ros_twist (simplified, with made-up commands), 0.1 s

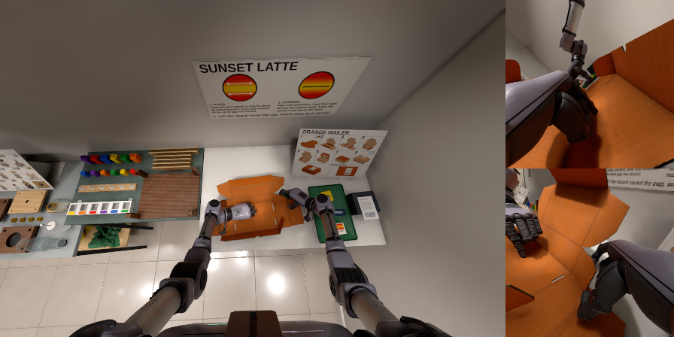R 397 -175 34, -2 48 -88, 82 51 25, 30, tips 15 15 108, 24 78 110, 5 44 74, -11 40 66, -27 37 60. L 331 -4 14, 16 -51 -84, -7 85 -53, 0, tips 21 -44 80, 20 -47 125, 5 -44 74, -11 -40 66, -27 -37 60. Base. Camera 217 -1 976, 36 -1 -93, -2 -100 0

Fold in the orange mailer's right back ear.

right_twist: {linear: {x: -0.123, y: 0.072, z: -0.002}, angular: {x: 0.15, y: -0.44, z: -0.02}}
right_gripper: {position: 0.030}
right_thumb: {thumb_x: 0.000, thumb_y: 0.000, thumb_z: 0.000}
right_index: {index_x: 0.000, index_y: 0.000, index_z: 0.000}
right_middle: {middle_x: 0.000, middle_y: 0.000, middle_z: 0.000}
right_ring: {ring_x: 0.000, ring_y: 0.000, ring_z: 0.000}
right_little: {little_x: 0.000, little_y: 0.000, little_z: 0.000}
left_twist: {linear: {x: 0.000, y: 0.000, z: 0.000}, angular: {x: 0.00, y: 0.00, z: 0.00}}
left_gripper: {position: 0.000}
left_thumb: {thumb_x: 0.000, thumb_y: 0.000, thumb_z: 0.000}
left_index: {index_x: 0.000, index_y: 0.000, index_z: 0.000}
left_middle: {middle_x: 0.000, middle_y: 0.000, middle_z: 0.000}
left_ring: {ring_x: 0.000, ring_y: 0.000, ring_z: 0.000}
left_little: {little_x: 0.000, little_y: 0.000, little_z: 0.000}
cmd_vel: {linear: {x: 0.000, y: 0.000}, angular: {z: 0.00}}
